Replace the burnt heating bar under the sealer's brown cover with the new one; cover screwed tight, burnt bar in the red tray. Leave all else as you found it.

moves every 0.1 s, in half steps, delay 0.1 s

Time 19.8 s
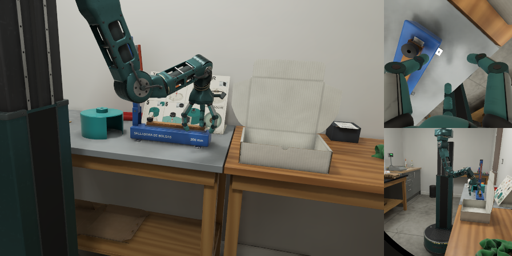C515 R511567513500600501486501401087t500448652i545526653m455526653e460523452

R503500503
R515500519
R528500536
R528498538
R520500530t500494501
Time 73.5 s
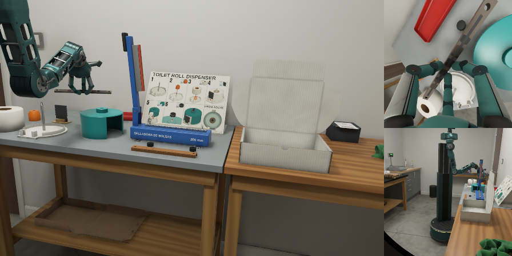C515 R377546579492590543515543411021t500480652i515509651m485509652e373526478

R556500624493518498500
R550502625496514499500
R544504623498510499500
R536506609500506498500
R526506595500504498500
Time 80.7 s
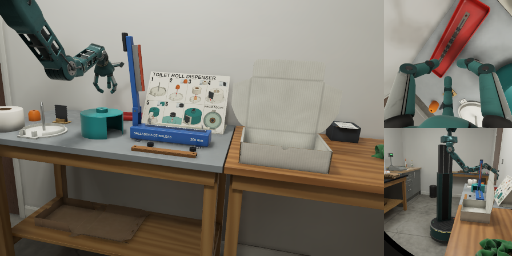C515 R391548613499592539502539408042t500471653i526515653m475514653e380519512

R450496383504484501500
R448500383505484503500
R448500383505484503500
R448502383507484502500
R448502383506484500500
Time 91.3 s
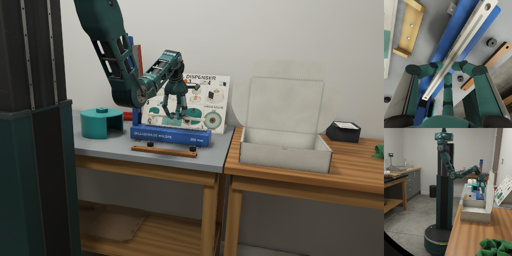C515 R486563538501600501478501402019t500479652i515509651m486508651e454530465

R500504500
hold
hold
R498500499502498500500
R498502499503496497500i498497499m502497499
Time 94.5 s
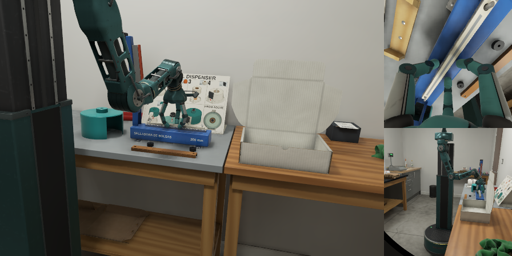C515 R485571537502600502480503402043t500470652i525514652m473515652e453532462

R495458470
R487460439499500502500
R481474408
R476490389
R474502381496502501500
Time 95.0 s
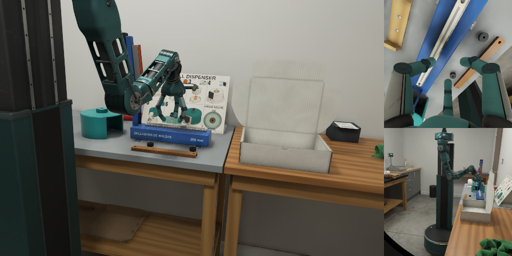C515 R483562526501600503480503402058t500463652i532518652m468519652e451534456

R474512383
R480538404497500503500
R485564432
R493564463
R499550486
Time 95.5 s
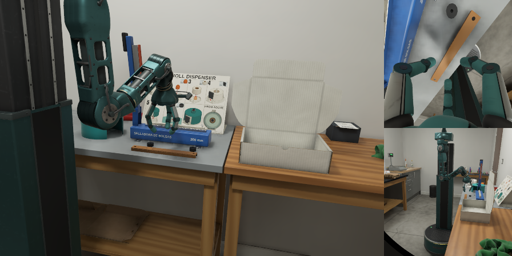C515 R478567502500600501480501402058t500463652i532519652m468519652e439539434

R500526498
R500510502
hold
R500500500
R500502498
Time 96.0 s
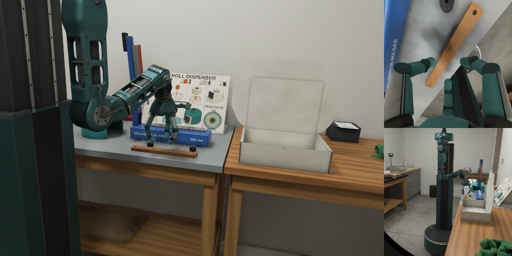C515 R477576499500600501480501402058t500463652i532519652m468519652e437539430

R500514500
R500528502
R499538502498500500500
R498542500
R500538500
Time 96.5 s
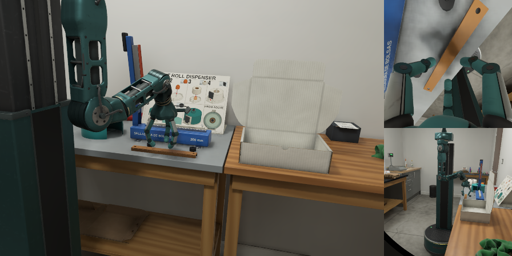C515 R477580499500600500480500402058t500463652i532519652m468519652e436539430

R500530500
R500518500
hold
hold
hold
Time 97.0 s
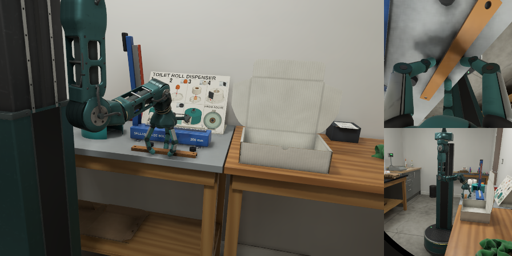C515 R477587499500600500480500402058t500463652i532519652m468519652e435539429

Rt500505500i495497500m504497500
Rt500510500i490494500m509495500
Rt500506500i496498500m504498500
Rt500503499i495497498m505497498
Rt500504499i494497498m506497498
hold
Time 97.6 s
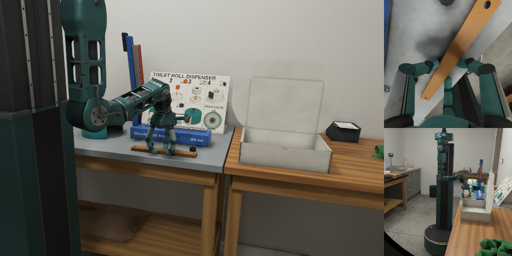C515 R477587499500600500480500402042t500470652i525514652m475515651e435539429

R500490500
R500474500t500504499
R502450500t500505499
R502426500
R501410504
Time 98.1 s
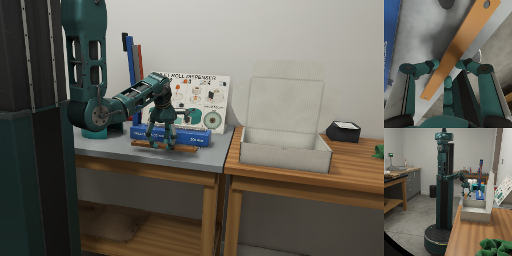C515 R477580499500600500480500402038t500471652i522513651m477513651e436539429

R501406510
R507422535
R516450572500502500500
R524476601
R525492615
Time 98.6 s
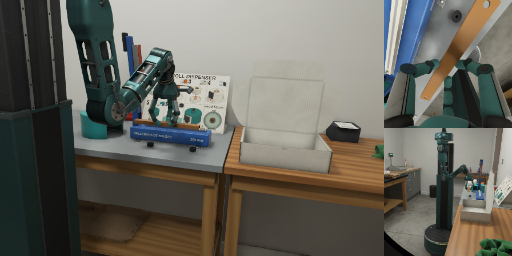C515 R479561509500600500479500402038t500471652i522513651m477513651e444538441

R525498615i498498499m501498500
R524500610i499498499m501498500
R518506586t500505498i499498500m501498500
R511518553i499497499m502497499
R504528524i499497499m502497499
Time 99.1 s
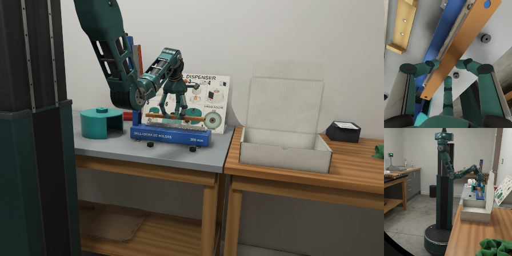C515 R485562535500600499479499402038t500471652i523513652m477513652e454531464

R501528506i498497499m501497499
R500520498t500504499i499497500m501497500
R500510498i499497500m501497500
Ri499497499m501497499
Rt500505498i499497499m501497499
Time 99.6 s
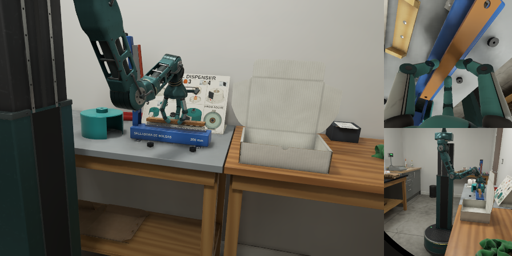C515 R485567537500600500479500402038t500471652i523513652m477513652e454531464

Ri499497499m501497499
Ri499497499m501497499
R500500500498500500500t500504499i499497500m501497500
R500502500i499497500m501497500
R500506500i499497500m501497500
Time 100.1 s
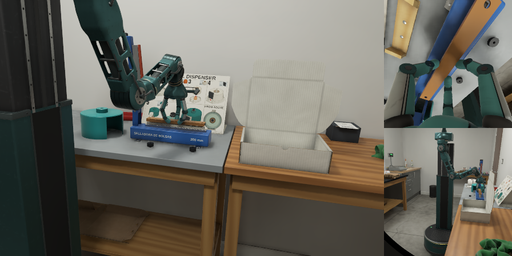C515 R485567537500600500479500402038t500471652i523513652m477513652e454531464

R500510500t500505498i499497499m501497499
R500512500i499497499m500497499
R500512500i499497499m500497499
R500510500t500504499i500497499m500497499
R500508500i500497499m501497499
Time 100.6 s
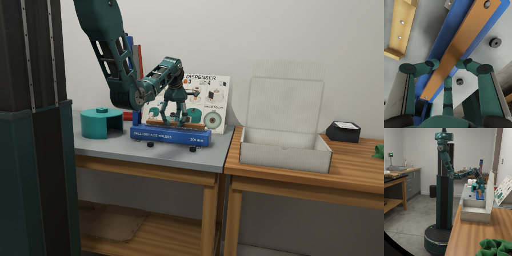C515 R485570537500600499479499402038t500471652i523513652m477513652e454531464

R500506500i500497499m501497499
R500504500t500505498i500497499m500497499
Ri500497500m500497500
Ri499497500m500497500
Rt500504499i499497500m500497500
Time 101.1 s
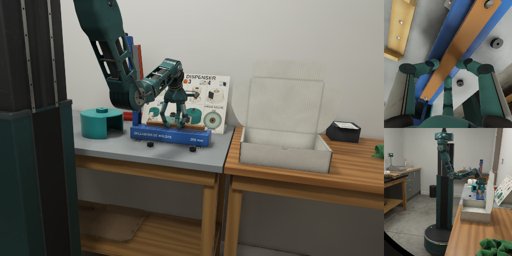C515 R485571537500600499479499402038t500471652i523513652m477513652e453531463

Ri499497499m501497499
Rt500502500i500498500m500498500
Rt500501500i501500500m499500500
Rt500499500
Rt500499499i502501500m498501500
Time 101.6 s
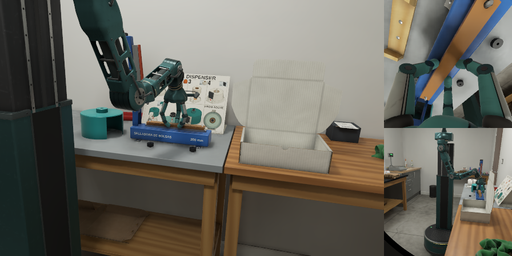C515 R485571537500600499479499402039t500470652i523513652m476514652e453531463

Rt500498499i502501500m498501500
Rt500497500i503502500m497502500
Rt500494500i507504500m494504500
Rm494504500
Rt500497500i505503500
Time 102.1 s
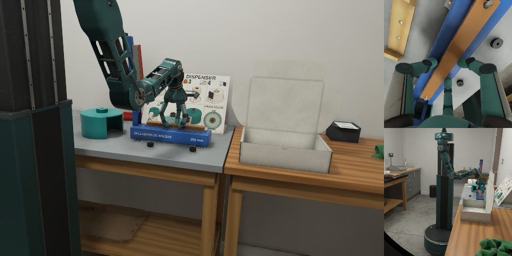C515 R485571537500600499479499402051t500465652i528516652m471517652e453531463

Rm498501501
R500490500t500504501i496498501m503498501
R500478500i496498501
R502464493500496500500t500504500i496498500m505497500
R507456480500486500500t500501500m502499500
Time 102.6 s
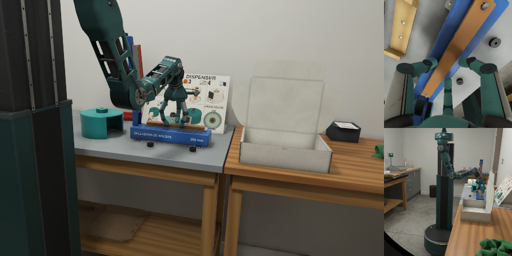C515 R485568537500600499479499402050t500467653i528516653m471517653e454531464

R515462463500470500500t500511497i487492495m513492495
R521484443500456500500t500502500i498499500m502499500
R526502430500446500500t500507498i491495497m510494497
R526510425500442500500t500498501i504502502m496503502
R531518428500442500500t500498501
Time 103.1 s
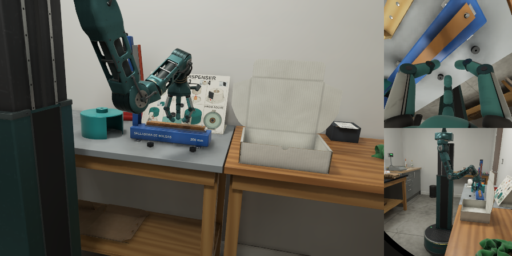C515 R490562524500600500513500401031t500474651i520512650m481511651e456532459

R540532428498444500500i505503502
R549550440498456500500
R553566458500474500500
R547566476500488500500
R534548489
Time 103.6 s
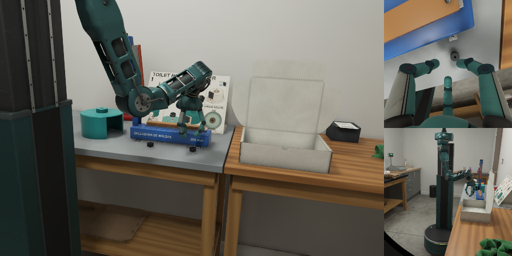C515 R501574509500600500549500413041t500471652i525514652m475514652e461533452

R520526497
R508512498
hold
hold
hold
R500508500
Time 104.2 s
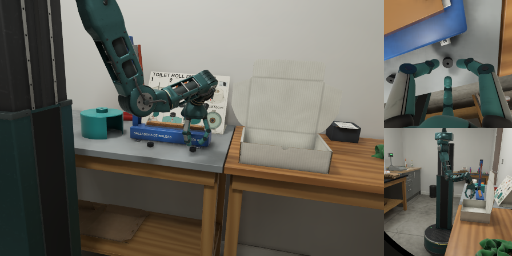C515 R505579508500600500549500413041t500471652i525514652m475514652e463533452

R500518502
R500526502500498500500
R500528502
R500524500
R500520500
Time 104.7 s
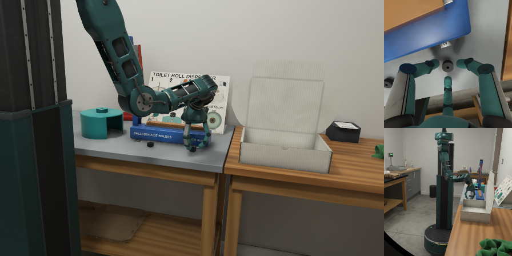C515 R505584509500600500550500413041t500471652i525514652m475514652e463533452

R500510500
hold
R500500500
hold
Rt500502500i498499500m502499500
Rt500508500i493496500m507496500
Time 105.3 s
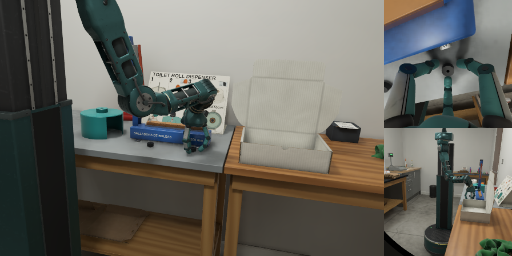C515 R505587509500600500550500413041t500471652i525514652m475514652e462533452

Rt500512500i490494500m510494500
Rt500509500i493496500m507496500
Rt500503499i495497498m505497498
Rt500505497i491495495m509495495
R500498500
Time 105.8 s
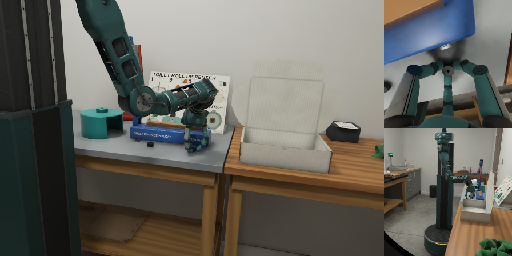C515 R505587509500600500550500413023t500480652i517510652m483510653e462533452

R500484500i493496497
R500466500m507496497
R500440502
R506422507
R521412526
